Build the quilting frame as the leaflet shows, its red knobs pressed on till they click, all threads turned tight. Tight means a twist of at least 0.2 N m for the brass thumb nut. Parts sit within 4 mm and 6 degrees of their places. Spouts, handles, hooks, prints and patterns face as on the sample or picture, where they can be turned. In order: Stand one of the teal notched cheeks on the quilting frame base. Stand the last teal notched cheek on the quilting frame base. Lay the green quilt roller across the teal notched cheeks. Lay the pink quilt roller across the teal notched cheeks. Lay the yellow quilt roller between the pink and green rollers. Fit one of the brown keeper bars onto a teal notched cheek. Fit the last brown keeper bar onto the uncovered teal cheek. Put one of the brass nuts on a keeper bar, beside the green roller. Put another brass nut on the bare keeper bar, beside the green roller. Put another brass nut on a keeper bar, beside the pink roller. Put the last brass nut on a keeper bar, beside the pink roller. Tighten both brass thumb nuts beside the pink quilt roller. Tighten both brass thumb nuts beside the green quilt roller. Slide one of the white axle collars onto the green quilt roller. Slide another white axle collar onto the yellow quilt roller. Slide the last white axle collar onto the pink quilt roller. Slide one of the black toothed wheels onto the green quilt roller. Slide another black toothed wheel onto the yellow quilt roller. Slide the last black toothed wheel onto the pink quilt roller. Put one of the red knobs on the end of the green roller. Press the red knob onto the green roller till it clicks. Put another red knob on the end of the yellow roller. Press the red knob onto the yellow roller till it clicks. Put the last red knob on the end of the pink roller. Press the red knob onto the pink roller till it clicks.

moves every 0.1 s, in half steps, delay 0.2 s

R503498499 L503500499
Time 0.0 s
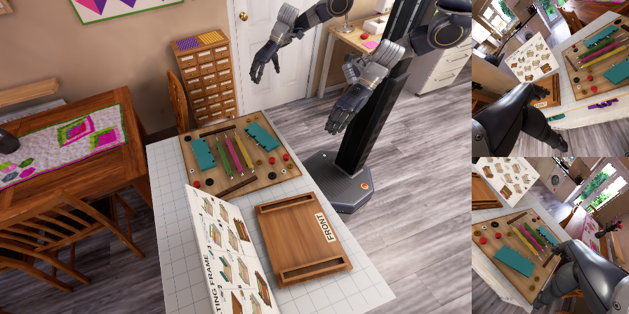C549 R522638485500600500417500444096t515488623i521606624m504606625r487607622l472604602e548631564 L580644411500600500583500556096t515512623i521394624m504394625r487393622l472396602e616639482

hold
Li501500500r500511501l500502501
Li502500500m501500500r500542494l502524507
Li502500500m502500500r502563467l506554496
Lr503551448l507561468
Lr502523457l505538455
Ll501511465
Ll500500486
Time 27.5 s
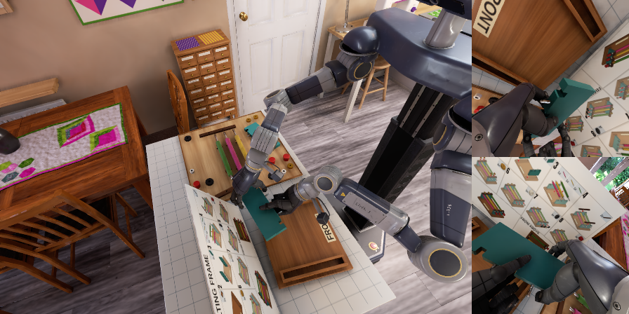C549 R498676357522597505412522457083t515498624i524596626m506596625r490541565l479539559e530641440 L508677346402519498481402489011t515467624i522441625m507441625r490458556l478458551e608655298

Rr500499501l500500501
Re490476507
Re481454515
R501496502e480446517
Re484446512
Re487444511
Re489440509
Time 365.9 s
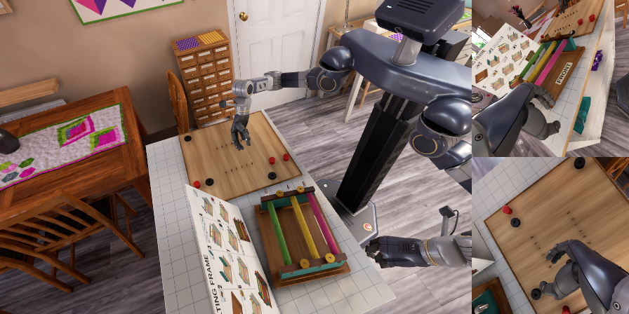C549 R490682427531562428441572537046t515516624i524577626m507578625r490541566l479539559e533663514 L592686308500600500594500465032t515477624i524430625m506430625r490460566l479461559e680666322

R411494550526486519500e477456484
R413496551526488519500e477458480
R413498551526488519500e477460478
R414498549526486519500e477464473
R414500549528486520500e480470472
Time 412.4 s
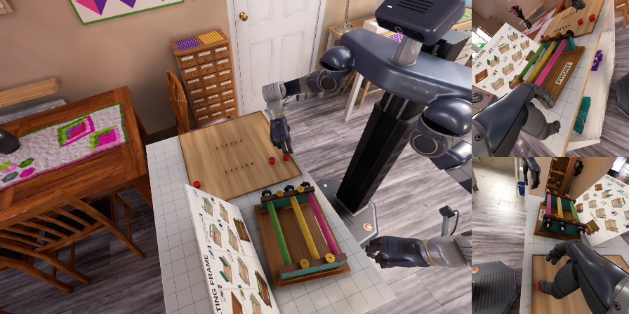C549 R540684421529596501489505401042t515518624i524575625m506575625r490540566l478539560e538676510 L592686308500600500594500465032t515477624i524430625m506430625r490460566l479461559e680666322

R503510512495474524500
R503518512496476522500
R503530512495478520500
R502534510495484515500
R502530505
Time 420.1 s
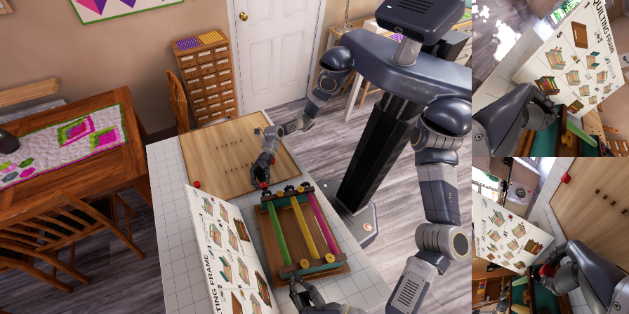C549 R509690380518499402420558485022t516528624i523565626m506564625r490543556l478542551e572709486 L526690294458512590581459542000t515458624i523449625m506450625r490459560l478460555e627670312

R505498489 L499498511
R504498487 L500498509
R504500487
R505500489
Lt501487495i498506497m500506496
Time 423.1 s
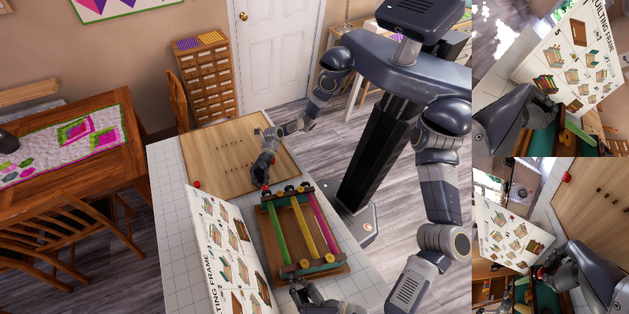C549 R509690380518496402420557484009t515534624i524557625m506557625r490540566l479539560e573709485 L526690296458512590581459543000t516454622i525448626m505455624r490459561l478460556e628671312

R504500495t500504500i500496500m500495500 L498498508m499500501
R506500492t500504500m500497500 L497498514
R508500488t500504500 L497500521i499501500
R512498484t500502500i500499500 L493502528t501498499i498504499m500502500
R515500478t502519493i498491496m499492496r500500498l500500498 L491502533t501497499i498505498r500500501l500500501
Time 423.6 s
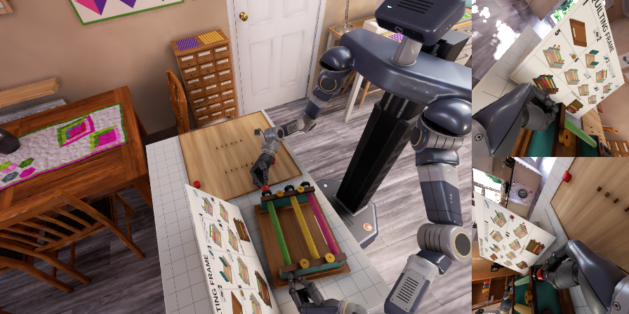C549 R509690379517496402420557484000t515539625i523550625m506550625r490540566l479539560e573709485 L526689296457512590580459543000t516454621i525448625m504454624r490459561l479460555e629672313

R519500474t504535481i495483491m498484490r500500497 L489504541t501495499i498506498m500503499
R522502468t507545470i493477487m497479486r500500497l501500497 L487504549t501494499m501504499
R522504464i493479488r500500497 L485506553t501493498i498507497m501505498
R523506462t507540472i493481489m498483488r500500497l501501497 L481506557t501492498i497508497m501507498
R499500502500500500500r500500497 L499500502500500500500
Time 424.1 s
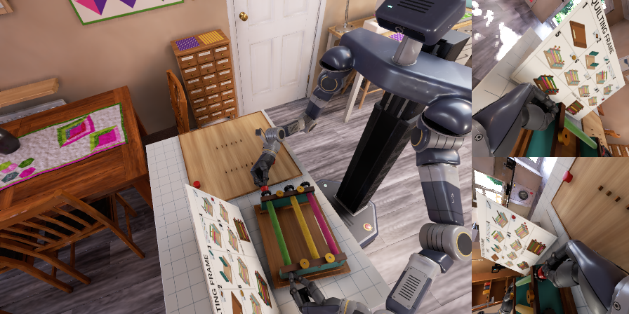C549 R509689378515496401419557485000t515545623i523546624m506546623r490540563l479539557e573709484 L526689296455512588579460546000t516452621i525448626m505453624r490459562l478460556e631673313

Rr500500497l500500498 Lt500491497i497510496m500508497
Rr500500497l500500498 Lt501489496m500504497r500500499
Rl500500498 Lt500489495m499506496
Rr500501498l500501498 Lt499495498i497506497m499503498
Rl500501498 Lt499498499i497505498m500503499
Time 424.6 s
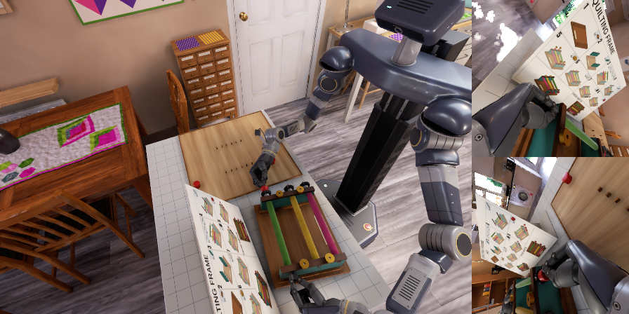C549 R508689378515496401419557485000t515545622i523546624m506546622r490540559l479540554e573709484 L526690296455512588579460546000t517452622i525448626m506455624r490459562l478460556e631673313

Lt500497499r500500501
R504500502r499501499l500501499 Lt500496498i498507497
L501498503500502500500t500495498i498508497m500500498
R505500504500498500500r500501499 L500498500t500494498
R504500506500496500500r500502499 L501496498500504500500t500492497i497509497m500502498
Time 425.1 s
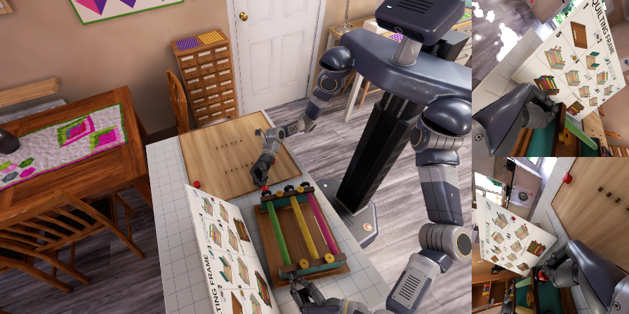C549 R509689378515496401419557485000t515545622i523546624m506546622r490541557l478541552e573709484 L526689296455512588579460546000t516452622i525447626m505455624r490459562l478460556e631673313

R502500510501496498500 L501496498t500491496m500506498
R502500510 L500496496500504500500m500503498r500500499
R503500508500498500500
R502500505 L501496498t500492496
Rt506536477i494484491m498485490r500501498l500501498 L502498501501500498500t501488494i496511495m500504497l500500499
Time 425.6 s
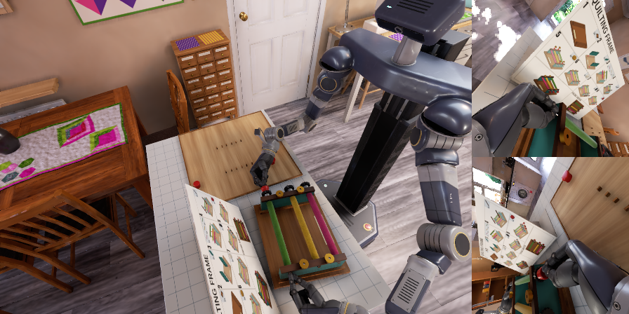C549 R509690379518496402420557484000t515545622i523546624m506546622r490543556l478542551e574709485 L526689295458512590581460543000t517452622i525448626m506454623r490459561l479460556e627671313

Rt504528483i496488494m498490494 Lt501487494m500505497
Rt502521488i498492496m499494496r500501498 Lt501486494i496512495
Rt501513493i500495498m498498499r499501498l500501498 Lt500491497i497509497m499503499r500500497l501499498
R502498505t500507496i500497499m498501501 Lt498501499i498505498m499499501
R501498512t499497500i499503501m501505502r500499500l500499500 Lt497505501i499503499m499497502l501499498
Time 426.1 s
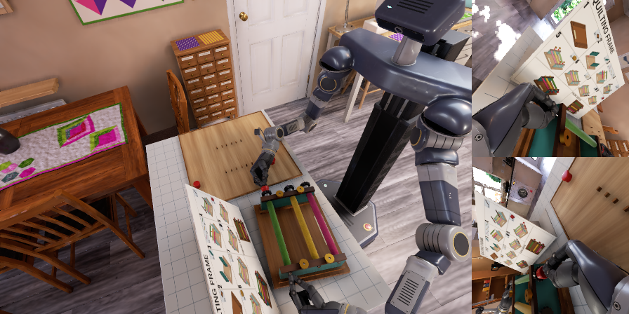C549 R509690380518496402420557483000t515546622i525547624m504546622r490544554l478543549e574709485 L526689295458512590581459543000t517451622i525447626m507454623r490459561l478460555e627671312

R498498521t499482503i501514503m500516504r500498506l502497506 Lt498505500r499499500
R498486537507496503500t498470503i503525502m500526503r501496509l502496508 Ll500500501
R497472547516494508500t498470503i502523502m500525503r500498511l501497510e468486533 Lm500496502r500500501l500501501
R499464548523492513500t499483501i501517499m501516500e448476544 L501498503i499502500r500500501l500501501
R503460544528490516500i498507499e435468546 Lm499496502r500500501
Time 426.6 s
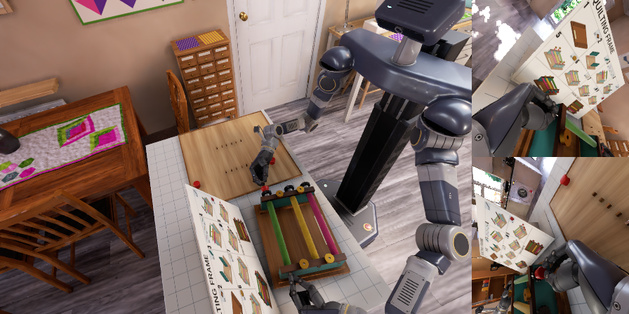C549 R509689384519499402419557484012t514534623i527561627m504561626r490541559l479540553e575709486 L526689295458512590581459543000t516453621i525447626m505454623r490459559l479459553e627671312

R508460539530490517500t501499500m501502499e427460545 Lr500500501
R510464534530490517500i498500499 Ll501500501
R510468529531490515500i498499499 Lt499503500
R511470528531490515500t501501501m501500500
R511474528530490517500
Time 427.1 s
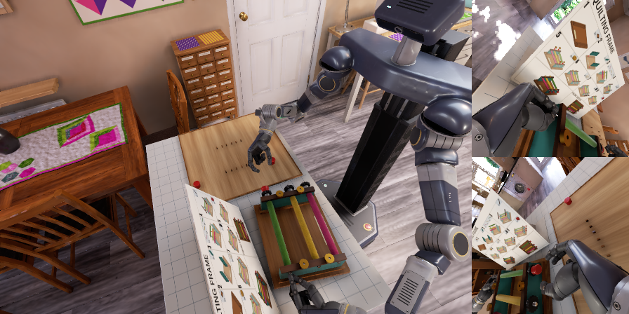C549 R510679396526530408412547491045t514517623i525576626m505576626r490540566l479539560e554698499 L526689295458512590581459543000t516454621i525447626m505454623r490459560l479460555e627671312

R511478528530490517500t501501501m501499500
R512482526532488518500e444440519
R515482525532488518500e447438517
R515486525531490515500e453442510 Lt500502501m500496502
R513490524531490515500e457444506
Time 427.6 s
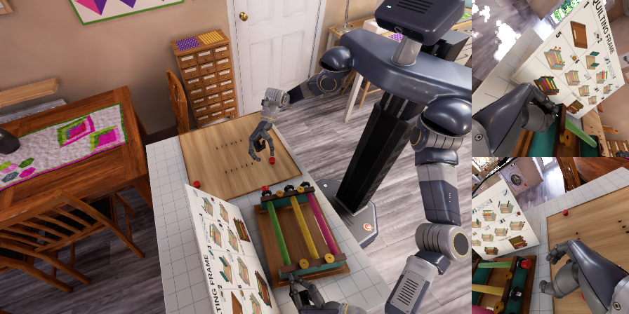C549 R513675403527557422407536495043t515518625i524576626m506576626r490540566l479539560e542686504 L526689295458512590581459543000t516455621i525448626m504453624r490459560l479460555e627671312

R514492522530490517500e462446501
R515496523530490517500e467448499 Lm500499500
R515500523531490515500
R515502520532490516500
R515506520532490518500 Lm500501500
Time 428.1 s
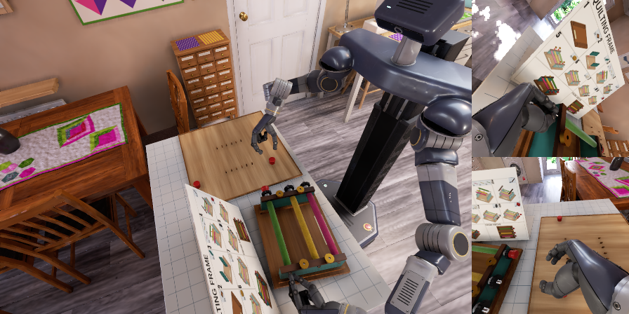C549 R516673411522580445403523494043t515518625i524576626m506575626r490540566l479539560e531670506 L526689295458512590581459543000t515456622i524449626m504450625r490459560l479460555e627671312

R515512519530488517500
R515516519531490515500e477446493
R515520519531490515500e478428496
R514528518530490517500e480428495 Lt501500500i500501499
R513536515530490517500e480434486
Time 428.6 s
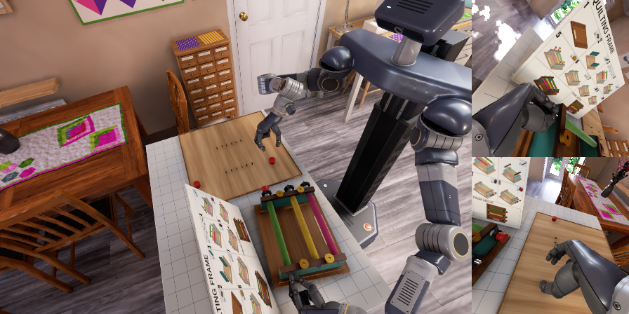C549 R520676417513595473401510490043t515518625i524576626m506575626r490540566l479539560e524657503 L526689295458512590581459543000t515457622i524449626m504450625r490459560l479460555e627671312

R510548512527492513500e482460478
R507556508520494510500e488490479
R506548505511496505500e495508488 Lm501501500
R505532504 Lt501500501i499502500m501501499
R503516504
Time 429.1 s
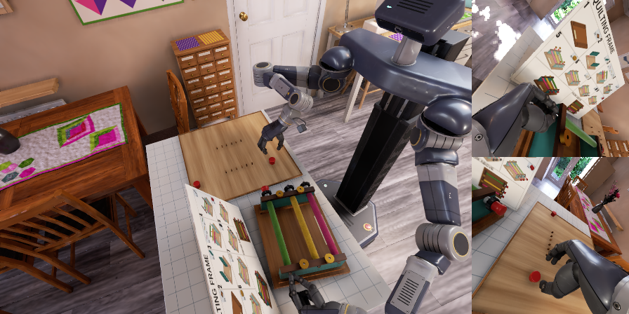C549 R522690421500600500402500483043t515518625i524576626m506575626r490540566l479539560e519645499 L526689295458512590581459543000t516456621i525449625m504450625r490459560l479460555e627671312

R502506501 Lm500502499
Lt500499500i499502499
hold
hold
R501498503 Lt501499500
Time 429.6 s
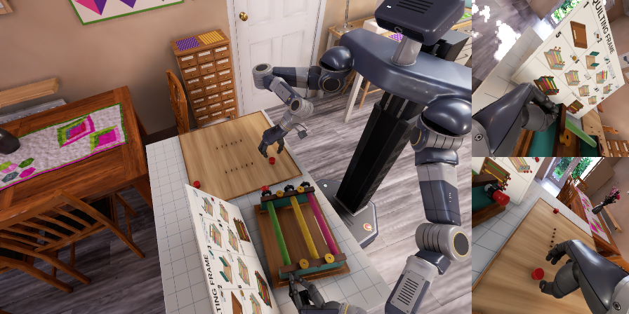C549 R522693421500600500402500482043t515518625i524576626m506575626r490540566l479539560e519646499 L526689295458512590581459543000t516457622i524449626m505451625r490459560l479460555e627671312

R501500503
R501508503
R501518503
R499528502
R499532502
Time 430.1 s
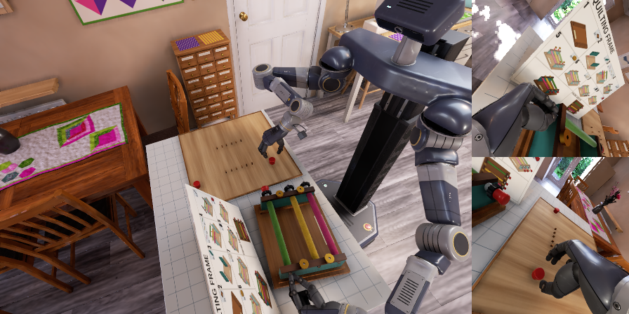C549 R522694422500600500402500482043t515518625i524576626m506575626r490540566l479539560e519646499 L526689295458512590581459543000t516456622i524448626m505451625r490459560l479460555e627671312

R499532502
R501528503t500507500i500493500m500493500e503508499
R502522501t500512500i500488500m500488500e500504500
R502514501t500512500i500488500m500488500
Rt500507499i499496499m500496499l500500499
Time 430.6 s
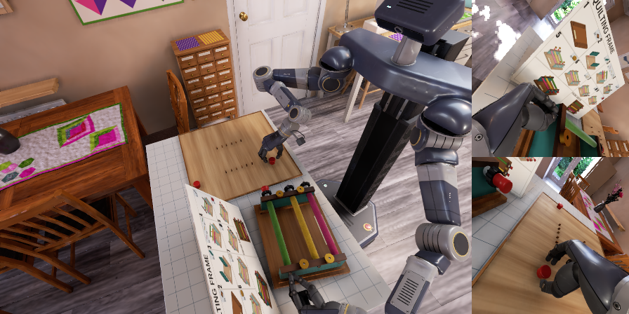C549 R522703422500600500402500482031t515524625i524570626m506569626r490540566l479539560e520650500 L526689295458512590581459543000t516456623i524448626m505451625r490459560l479460555e627671312

Rt502517495i498493498m500494497r500500498l500500498
Rt503528489i498487495m499489494r500500497l501500497
Rt503529488i498485495m499487494
Rt503527490i498483495m500486495r500500497l501501497
Rt503519494i498487497m500490497r500500497
Rl501501498
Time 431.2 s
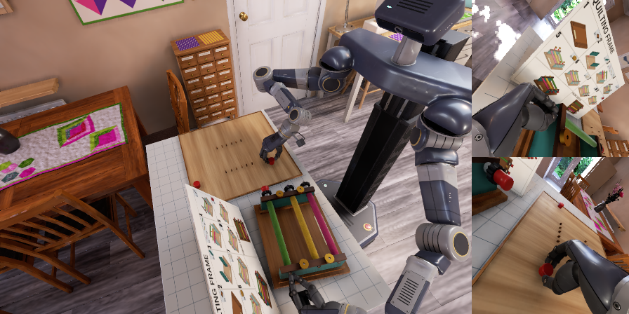C549 R522704421500600500402500482021t514530624i524567625m505565625r490540563l479539557e520651500 L526689295458512590581459543000t516456623i524448626m505451625r490459560l479460555e627671312

Rt503523492i498486496m499489496r500500497l500500498
R502498501t503526491i498484495m500488495l500500498 L503498499
R501488503t503520493i498487496m500491496r500501497l500500498 L504498491
R502472501498502499500t502518495i498489497m500492497l500501498 L510494480500502500500
R503454499495504496500t502517495r500501498 L518486471502504496500
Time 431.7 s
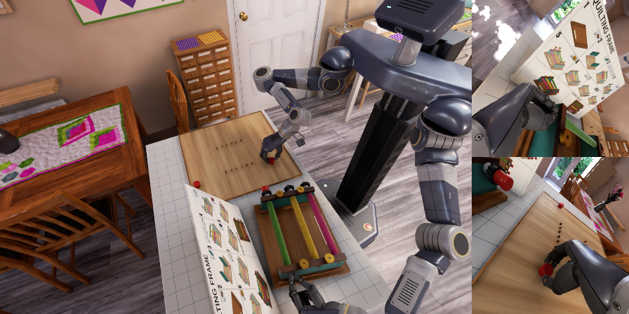C549 R522704421500600500402500482021t515529624i524566626m506564625r490540559l479540553e520651500 L526689295458512590581459543000t516456623i524448626m505451625r490459560l479460555e627671312

R502448496492508489500m500493497r500501499e499486506 L535480473505506489500
R501458494486514484500 L559478484508508484500
R502472492482518478500 L573486500510510478500
R503482490481520475500r499501499l500501499 L573504513511512477500e536490491
R503488490480520477500 L561516525510512480500e535500497
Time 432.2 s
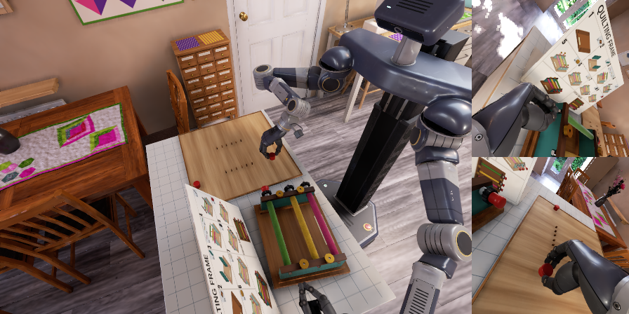C549 R522693420507599493401506489021t515529624i524566626m506564625r490542557l478541551e520649501 L534686288463511592579452537000t516456623i524448626m505451625r490459560l479460555e626664310

R503492490480520477500 L536520535507508486500e532512502
R503494490478520476500 L516516541504504491500
R503496490478520476500 L503508535
R503496490480520477500 L499500524
R503498490481520475500
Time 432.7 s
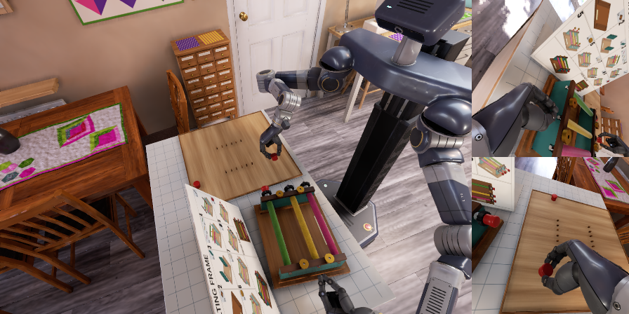C549 R523690416526592471404529504022t515529624i524566626m506564625r490542556l478542551e524657504 L547689295472509596572437527000t516456623i524448626m505451625r490459560l479460555e636666309

R503500490481520475500e519534511
R504500491480520477500e522532510
R505500489478520476500e524536510
R505500489478520476500
R505502489480520477500
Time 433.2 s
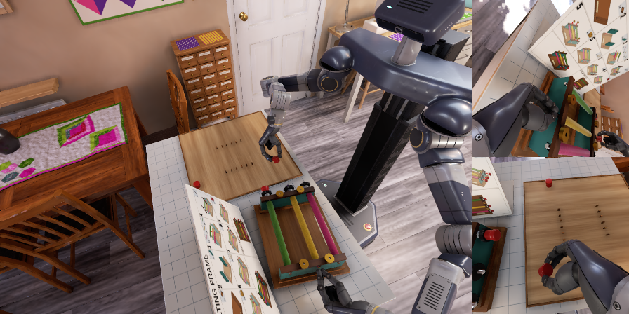C549 R525689411539575447417554514022t515529624i524566626m506564625r490542556l478542551e531668507 L547689298472509596572436527000t516456623i524448626m505451625r490459560l479460555e638668310

R505502489480520477500
R505502489481520475500
R506504487481520475500
R509504486480520477500
R509504486480520477500
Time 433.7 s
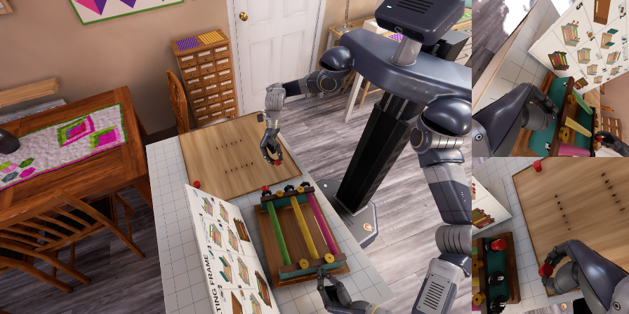C549 R526689407542553426435574517022t515529624i524566626m506564625r490542556l478542551e539680507 L547689298472509596572437527000t516456623i524448626m505451625r490459560l479460555e638668310

R507504486480520477500e537536498
R508504484478520476500e538536496
R509504482478520476500e540538491
R510502480481520475500e541540484
R509502478481520475500e542538478
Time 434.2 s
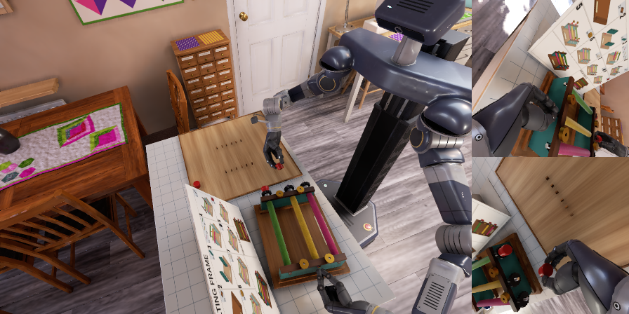C549 R527689402536531412454588512022t515529624i524566626m506564625r490542556l478542551e547688507 L547689298472509596572437527000t516456623i524448626m505451625r490459560l479460555e638668310

R511504472480520477500e543538476
R513504464481520480500
R514504453485516481500
R513502451489510486500
R509500462
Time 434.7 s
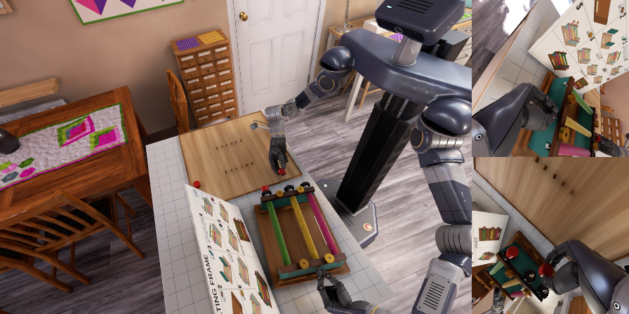C549 R529689394522506403477597501022t515529624i524566626m506564625r490542556l478542551e559699501 L547689298472509596572437527000t516456623i524448626m505451625r490459560l479460555e638668310

R506498478498502499500
R503498493
hold
hold
hold
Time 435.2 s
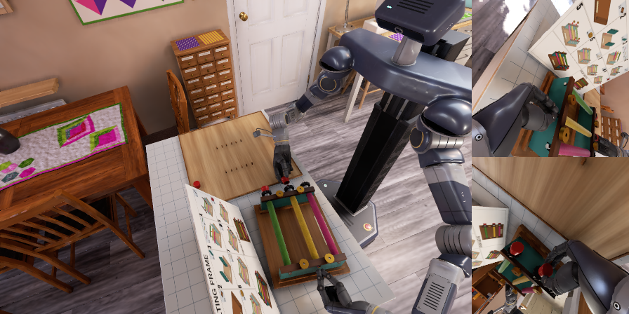C549 R531689385518500402483598497022t515529624i524566626m506564625r490542556l478542551e559701495 L547689298472509596572437527000t516456623i524448626m505451625r490459560l479460555e638668310

hold
L502500501
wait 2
R504502502500502500500 L499498506
R504504500 L498498508
R504502495 L499498511
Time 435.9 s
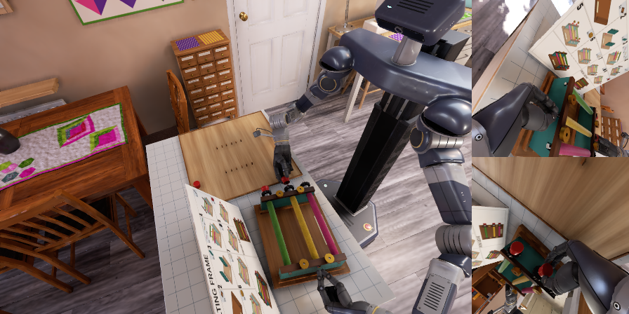C549 R531689385518500402483598497022t515529624i524566626m506564625r490542556l478542551e559701495 L547690298472509596572437527000t516456623i524448626m505451625r490459560l479460555e638668310

R504500491 L500498509
R503500488 L501498507
R502500487
R504498487t503518494i498488496r500501500e484494497
R505498489
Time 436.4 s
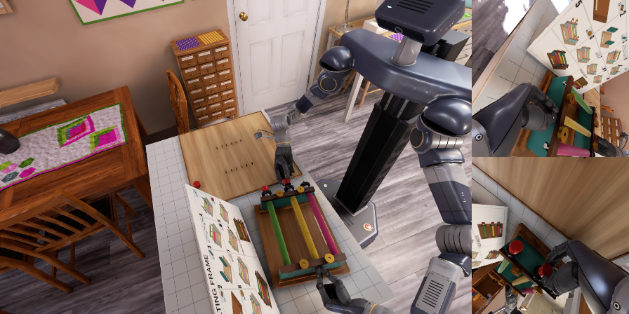C549 R532690383517500401483598497022t515529624i524566626m506564625r490542556l478542551e559702494 L547689299472509596572437527000t516456623i524448626m505451625r490459560l479460555e639669310

R503500495 Lt502483493i497511496m500509495
Rt503520493i498488496 Lt505467481i494519490m499517488l500500499
Lt507460473i493524487m498521485r500499498l500499498
Rt503521493i498487496 Lt505464477i493521488m498520487
Rt502516495i498490497m500494498 Lt504470482i494517491m498516491r500499498l500499498
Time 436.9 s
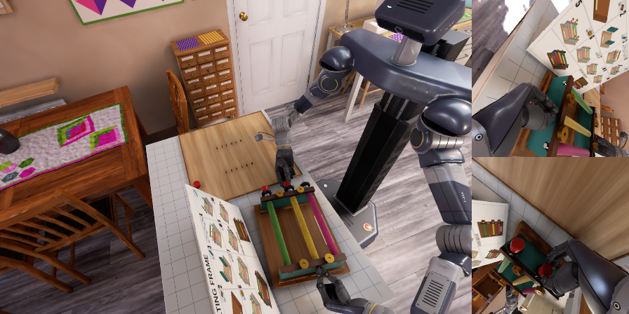C549 R532690380517500401483598497021t515529624i524566625m506564625r490543556l478542551e556701493 L547689299472509596572437527000t516453622i525450626m506453624r490459560l479460555e639669310

Rt501505499i499497499m500498499 Lt505471481i494518490m499512491r500499498
Rt500499500i500501500m500501500 Lt502483492i496512495m500505496r500500499
Rt500498500i500502500m500502500 Lt502482491r500500501l500501501
Rt500497500i500503500m500503500 Lt504473484i494517492m499510493
Rm500503500 Lt505472482i493519490m500511492r499500500l501500500
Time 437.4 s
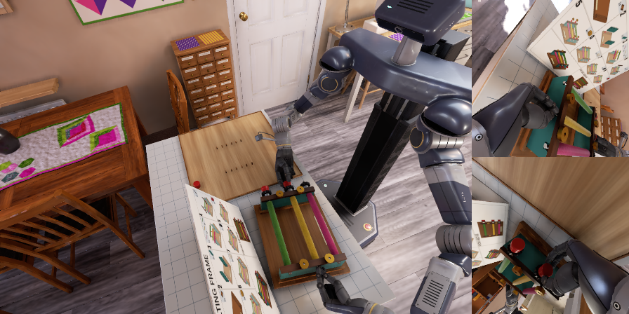C549 R532690380517500401483598497025t515527624i524567625m506565625r490543556l478542551e556701493 L547689299472509596572437527000t516450621i525449626m505456622r490458557l478459552e639669310

Lt505472481i493520489m500512491
Rt500499500m500502500r500498503l500498504 Lt505476484i494519490m499507496
Rr500499503l500499503 Lt506472481i493519490m499508495r500500499l500500499
R499500511r500498507l501498505 Lt504477483i495516492m499506496r500499498l500500498
R497500516t500504500i500496500m500496500r500498508l501499506 Lt502485490i497511495m499502499r500499498
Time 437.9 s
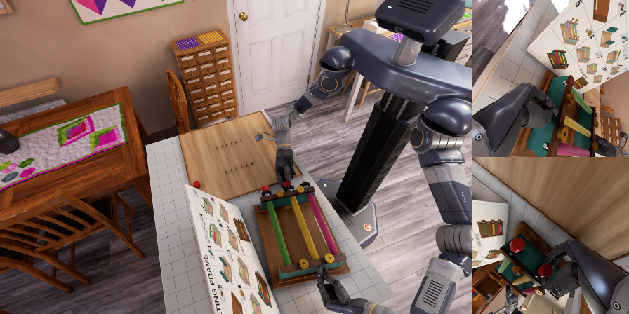C549 R532690380517500401483598497030t515525624i524570625m506569625r490543557l478541551e556701493 L547689299472509596572437527000t515446619i524452624m505460619r490458558l479459552e639669310

R496500518i500495500r500499506 Lt501492494i499508497m499498501r500499498l500499498
R496500518t500504500i500495500m500495500 Lt500498498i499505499m499495503r500499498l500499498
Rt500504500i500495500m500495500 Lt498506502i499499501m499492504r500499498
R500500504i500495500m500495500 Lt498510503i499498501m500490504l500499500
Rt500503500i500495500m500495500 Lt498509503m500491504r500501502l501501502
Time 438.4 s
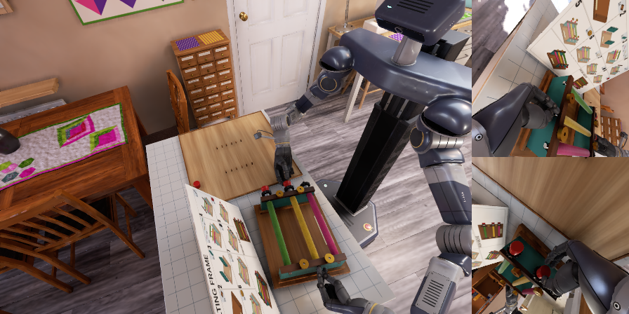C549 R531690384517500401483598497021t515528624i524565625m506564625r490540566l479539559e559702495 L547689299472509596572437527000t516447619i527452625m505459619r490457555l478458549e639669310

Rt500503500i500495500m500495500 Lr500502504l501501504
Rt500504500i500494500m500495500 Li500501500r500502504l501502504
Rt500504500i500494500m500495500 Lt497508502i501500500r500501503
Rt500504500i500494500m500495500 Lt497509502m499492505l501501502
Rt500504500i500495500m500495500 Li500499500r500500501
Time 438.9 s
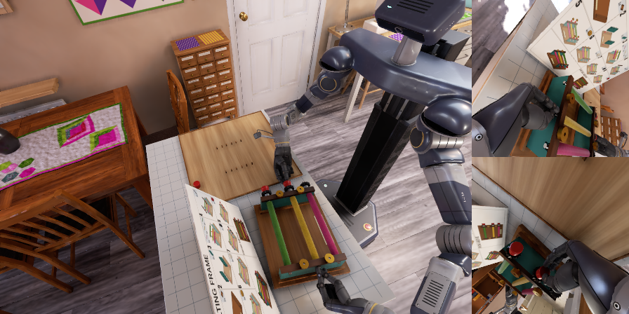C549 R531690384517500401483598497010t515533624i524558626m506557625r490540566l479539559e559702495 L547689299472509596572437527000t516448619i526449626m505458619r490458558l478459553e639669310

R504500497t500504500 L499498506m499491505r500500501
R503500493t500504500 L498498513t496508502
R505498489t500504500 L498500519
R510498485t500504500 L497500525500502500500i501498501
R513498477t501508497i498496498m500496498 L493500532t496508502
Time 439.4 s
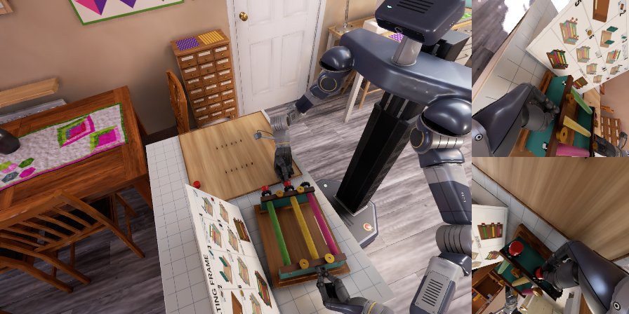C549 R531690383517500401483598497000t515539624i524551626m506551625r490540566l479539559e558702494 L546689300472509595572437527000t516450618i527450625m505458618r490459560l479460554e639669311

R516498472t503525488i496487494m499487493r500500497l500500498 L492502540t495508502i502497501
R518498468t506540475i494480489m498481488 L491502547t495508502
R519500465t507543471i494478487m498480486r500500497l501500497 L491502551t495508502
R521498466r500500497l501501498 L488500552m498490506
R521498466498496499500m498483488l501501498 Lt496500500i500501500m499494505
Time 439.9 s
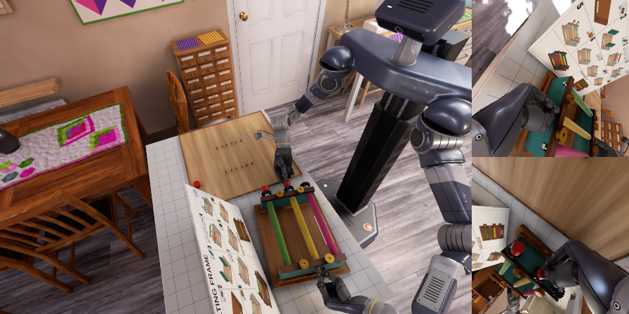C549 R531690382515501401482598498000t515543623i523548624m505546623r490540564l478539558e558702493 L546690300468509594571437530000t516450618i527451625m505459618r490458560l479460555e641670311

Ri494481489r500500497l501501498 Lt499484492i496510496m499501501
Rt508540473l500500498 Lt503470481i493517491m498508495r500500499l500499499
Rr500501497l500500498 L489500550t504469480i493518490m499510494r500499498l500499498
R520496472l500500498 L492500547t505476484i494518490r500499497
R518496477r500501497l500501498e481494493 L498504541i497519489l500499498
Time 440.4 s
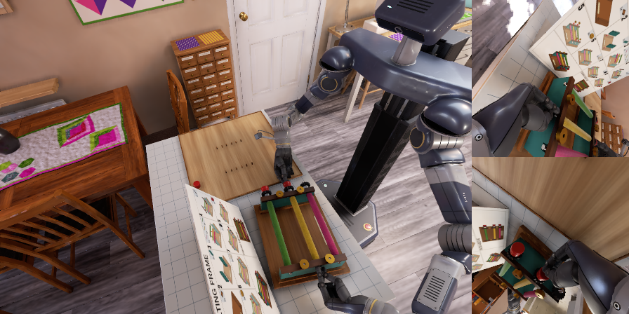C549 R531690382514501401482598499000t515544622i523546624m506545623r490540560l479540554e558702493 L546689300466509594571437531000t515441614i523452625m505460618r490458560l479460554e641670311

R516498485r500501498e486494497 L500500531m498508495r500499498
R512498494l500501499 L501498521t505478484i497516491l500499499
R508498502r500501499 L502496510t505478484
R503498508r500501499 L502494501t503484490i498513493m499505497r499499498l500499498
R500498513 L503494493t502490495i498510494m499502498
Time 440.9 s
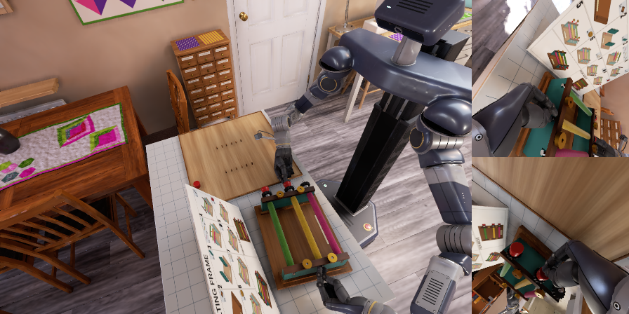C549 R531690382515501401483598498000t515545622i523547624m506546623r490542557l478541551e558701494 L546690300470508595572436528000t515440615i522455623m505461618r490457557l478458552e640670311

R497500514 L503496488t500497500i500506496m498498500r500499498
R497500510 Lt499505504i503502498m498494503r500499498l500499498
L501498498t499514508i504498500m499491505r500499498
L502498501t498519509i502494501m500491504r500500499l500500499
Lt498516507m500493503r500501502l501502503
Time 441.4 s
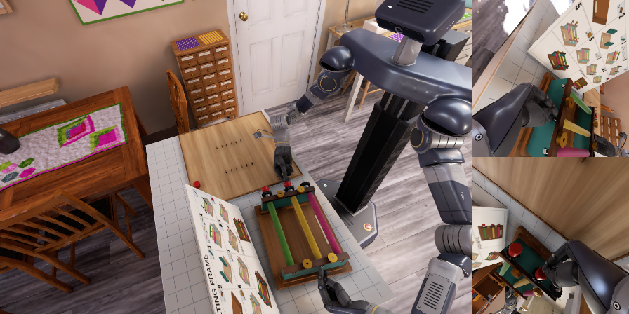C549 R531690384516500401483598497000t515545622i523547624m506546623r490543556l478542551e559702495 L547689298472509596572436527000t514439617i524455622m504457619r490456554l478457549e637668310

Rt507539474m498484488 Lr500502504l501502504
R498498513t504526484i497492495m499495495r500499502l500499501 Li501498501r500502505l501502505
R493498523502498501500t500497498i501512501m500515502r500499503l501497503
R476496535505494507500t499473502i502527503m500528504r500498508l501498507 Lt496513504i502498501r500500502
R457494539512490512500t498468504i502523502m500525504r500499505e451464527 Lt496513504l501500501
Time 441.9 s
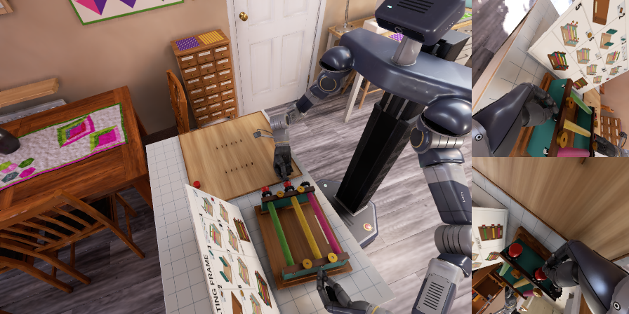C549 R531690385516500401483598497000t515545622i524547624m505546622r490542556l478541551e560702495 L547689298472509596572436527000t516443620i525451622m504454620r490458558l478459552e637668310

R440492533518486518500t499476503i500518501m501517502l500500504e422444524 Lr500500501
R433488523523484520500t500491500i499507499r500500502l500500502
R433486514524482523500 Li501498501
R436486509523482522500i499500499m501501499r500500502 Lt495512504
R437486507523482522500t501500500r500500502 Li501498501
